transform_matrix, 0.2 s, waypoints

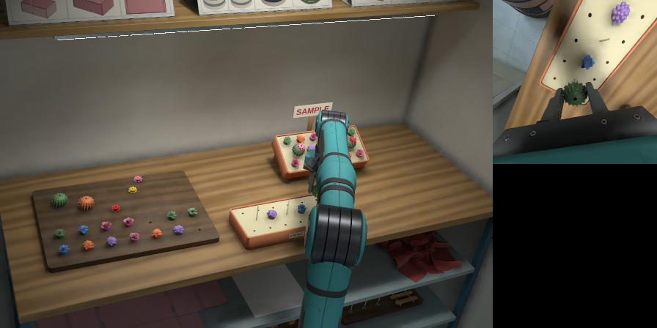R 695 -223 115, 0 0 -100, 57 82 0, 41. Base. Camera -756 440 1190, 81 -24 -54, -22 -97 10
matrix: -0.821 0.570 -0.004 0.695 0.570 0.821 0.004 -0.223 0.006 0.001 -1.000 0.115; gripper: 0.041
base: 0.000 0.000 0.000

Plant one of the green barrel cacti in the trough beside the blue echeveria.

matrix: -0.821 0.570 -0.004 0.695 0.570 0.821 0.004 -0.223 0.006 0.001 -1.000 0.102; gripper: 0.039
